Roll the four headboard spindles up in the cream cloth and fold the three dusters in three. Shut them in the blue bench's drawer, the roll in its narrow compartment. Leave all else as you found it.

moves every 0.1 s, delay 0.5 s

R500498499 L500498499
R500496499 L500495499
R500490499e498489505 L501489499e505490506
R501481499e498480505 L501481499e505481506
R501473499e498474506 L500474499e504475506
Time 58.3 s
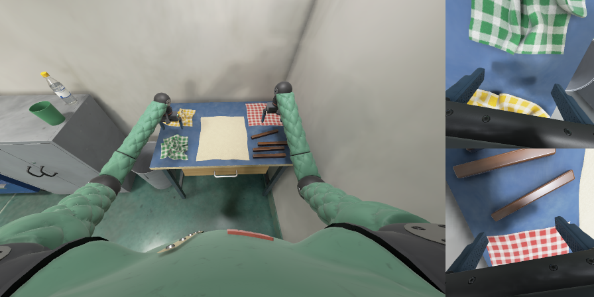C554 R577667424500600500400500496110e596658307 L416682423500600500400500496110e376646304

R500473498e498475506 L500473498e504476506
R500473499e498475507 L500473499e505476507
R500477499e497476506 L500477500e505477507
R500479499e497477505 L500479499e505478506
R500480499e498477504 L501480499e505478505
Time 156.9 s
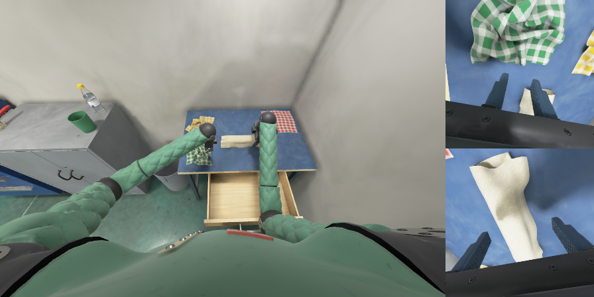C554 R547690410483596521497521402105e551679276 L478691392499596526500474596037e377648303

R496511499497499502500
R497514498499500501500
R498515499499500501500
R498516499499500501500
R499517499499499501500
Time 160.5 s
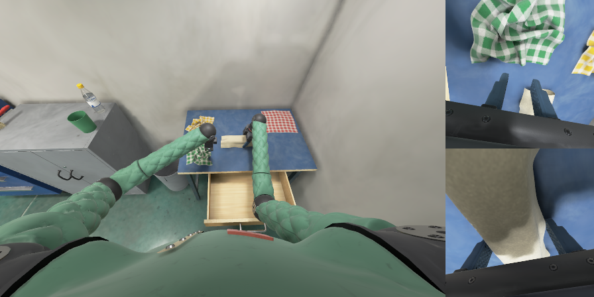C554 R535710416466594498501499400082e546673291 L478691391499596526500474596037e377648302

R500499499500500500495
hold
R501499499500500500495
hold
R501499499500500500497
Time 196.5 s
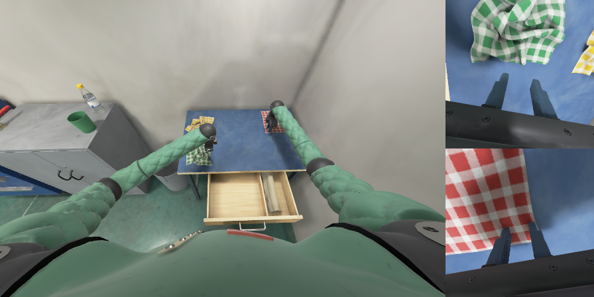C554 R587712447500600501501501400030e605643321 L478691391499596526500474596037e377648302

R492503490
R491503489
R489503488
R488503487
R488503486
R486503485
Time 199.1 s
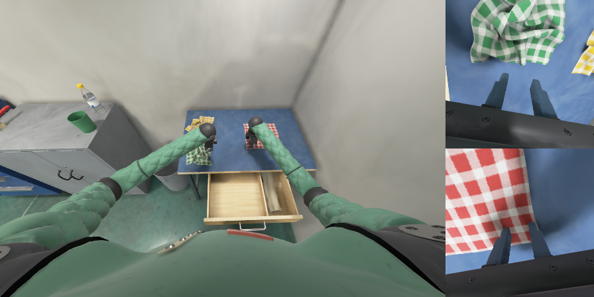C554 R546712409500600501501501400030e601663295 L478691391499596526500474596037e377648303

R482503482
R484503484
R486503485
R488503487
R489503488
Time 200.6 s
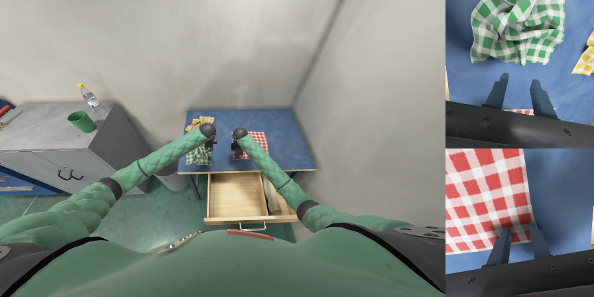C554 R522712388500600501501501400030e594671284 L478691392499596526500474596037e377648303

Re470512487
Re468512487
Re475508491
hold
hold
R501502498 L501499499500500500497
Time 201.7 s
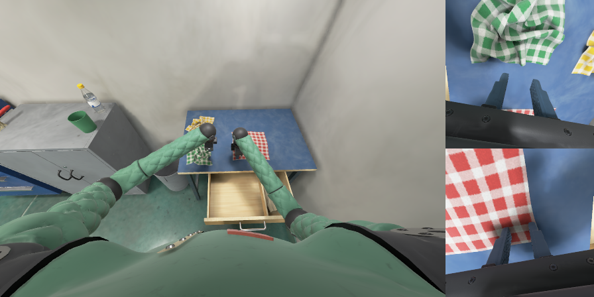C554 R522712388500600500501500400030e581677277 L478691392499596526500474596037e378648303

R520494498 L520508495495500500500
R533496498 L530510495494500500500
R545496497e523497494 L540511495494500499500
R551497497 L546512496495499499500
R553497497 L547512496495499500500
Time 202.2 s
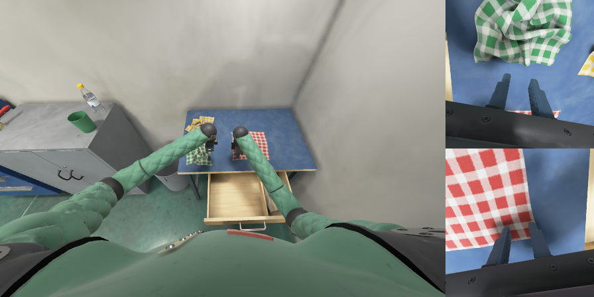C554 R523709387500600500502500400030e582676277 L480693390499598521500479598031e379649303

R550497498 L544512495494500500500
R543499498 L539512496494500500500
R535500500e515495498 L532512496496500499500
R528503500 L527511497497500499500
R522506500 L522510497497500500500
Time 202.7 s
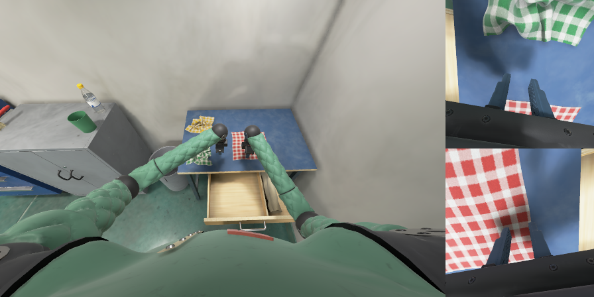C554 R541707386500600500502500400030e592675273 L496699388500599511499489599031e394653308

R519508500 L520509497498500500500
R511505500 L512505498
R503501499 L503501499
R499498499
hold
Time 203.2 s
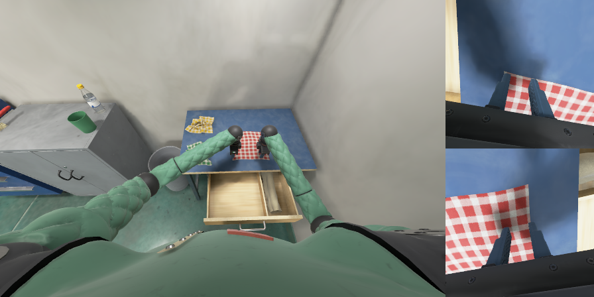C554 R562707386499600500502500400030e604672268 L515706386500600502499498600031e412656312

hold
hold
L499499499
L498498499
hold
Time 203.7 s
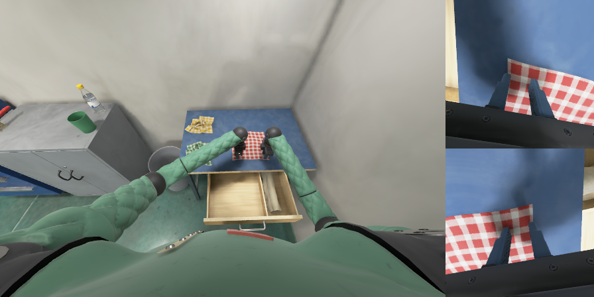C554 R567710386500600500502500400030e607671267 L521709386500600500499500600031e417656313

L498498499
hold
L499499499
R500500498 L499501499
R503504498 L499506499499500500500
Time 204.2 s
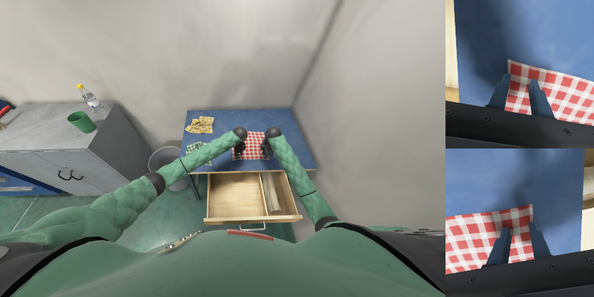C554 R567710386500600500502500400030e607671267 L521709386500600500499500600031e417656313

R504507498 L499509499
R503506498 L500507499
R501503498 L500503499
L499502499
hold
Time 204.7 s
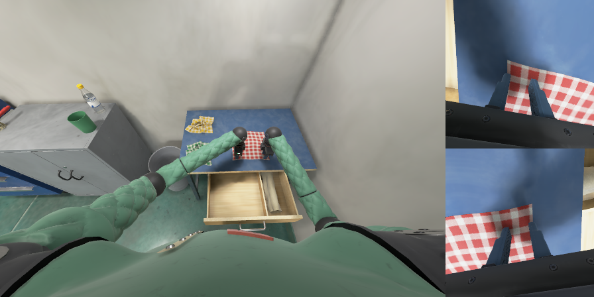C554 R568711386500600500502500400030e607671267 L521710386500600500499500600031e417656312

R500502499499500500500
R500502499499500500497 L499502499500500500496
hold
L499502499500500500496
R500502499 L499502499500500500497
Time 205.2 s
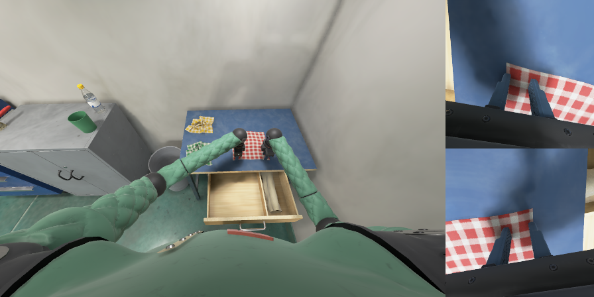C554 R569712386499600500502500400030e608671266 L521712386500600500499500600031e418657313

hold
hold
hold
hold
hold
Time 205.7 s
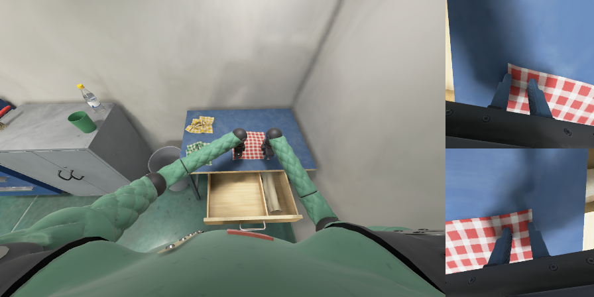C554 R569712386499600500502500400027e608671267 L521712387500600500499500600024e418657313

L499502499499500499503
hold
L499502499500500500500
L499502499500500500497
hold
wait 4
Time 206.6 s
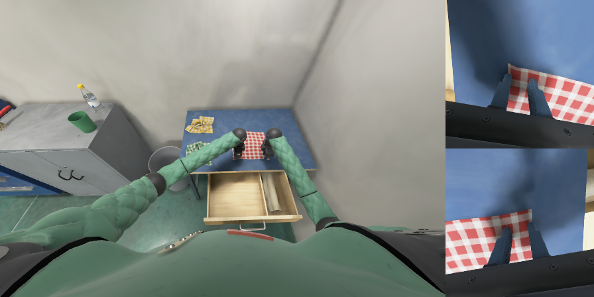C554 R569712387499600500502500400027e608671267 L521712387500600499499501600027e418657313

L499502499500500500503
hold
hold
L499502498500500500497
hold
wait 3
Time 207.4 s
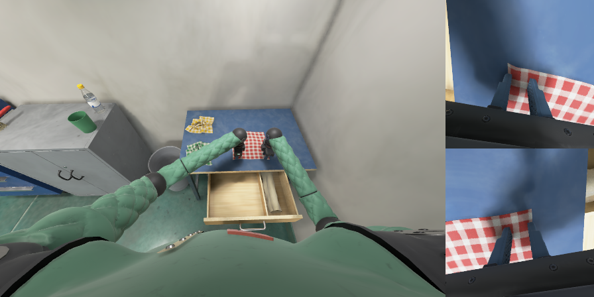C554 R569712387499600500502500400027e608671267 L521712387500600500499500600027e418657313

hold
hold
L499502499500500500503
hold
hold
L499502498499499500497
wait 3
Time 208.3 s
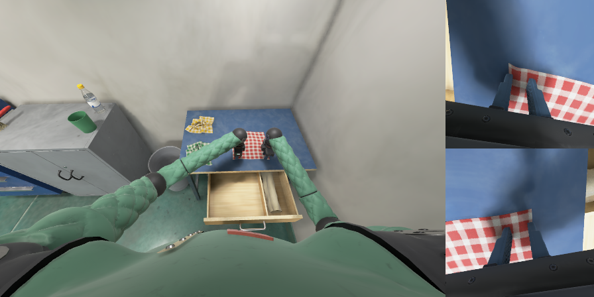C554 R569712386499600500502500400027e608671267 L521712387500600500499500600024e418657313

hold
hold
hold
hold
L499502499500500500503
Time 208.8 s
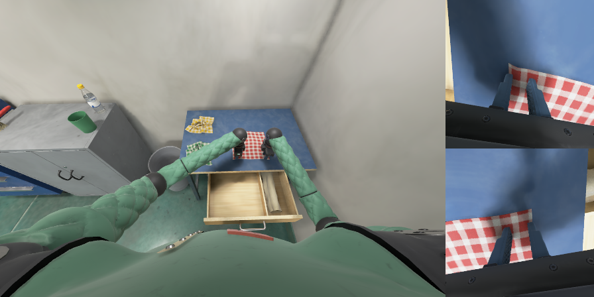C554 R569712386499600500502500400027e608671267 L521712387500600499499501600024e419657313

hold
hold
L499502498500500499497
hold
hold
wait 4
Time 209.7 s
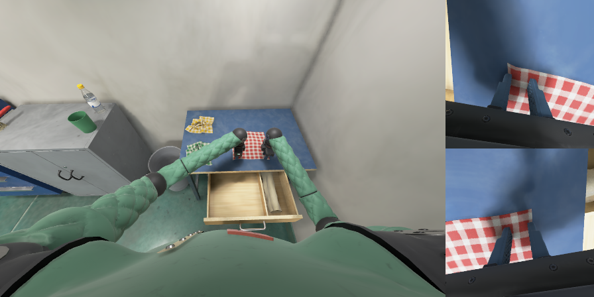C554 R569712387499600500502500400027e608671267 L521712387500600500499500600027e418657313

L499502499499500500503
R500502499500500499495 L499502499499500500497
R500502500 L499502500500500500500
R500502502500500500493 L499502501
R500502502500501500495 L499502502500500500496
R500502502500501500493 L499502503500500500493
R500502503 L499502503500500500495
R499502503500500500495 L498502503500500500494
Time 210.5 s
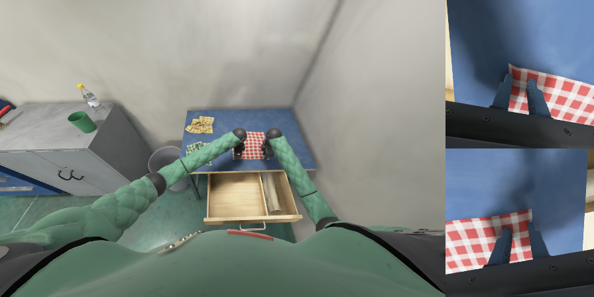C554 R569712387500600500502500400027e608671267 L521712387500600499499501600027e418657313

R499502502 L498502503
R500502501500500499497 L498502502500500500496
L498502501
R500502500500500500497 L498502501
hold
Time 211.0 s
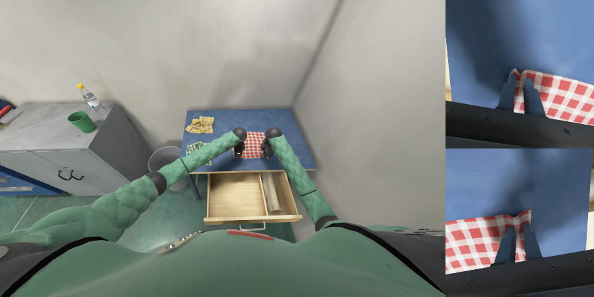C554 R569712388499600500501500400014e608671269 L521712388500600499499501600014e419656314

L498502500500500500497
L498502500500500500497
R500502499500500499497 L498502500500500500497
hold
L498502499501500500497
